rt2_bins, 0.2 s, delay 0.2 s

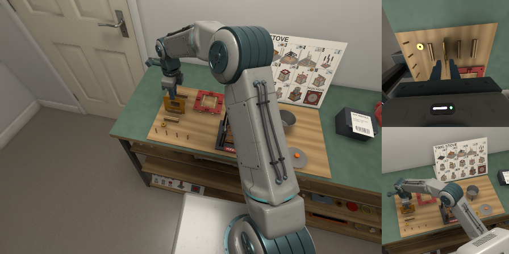R 556 354 129, 0 0 -100, 100 -4 0, 20. Camera -6 164 710, 57 11 -81, 19 -98 0

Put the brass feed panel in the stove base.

0 128 128 120 128 128 128 210
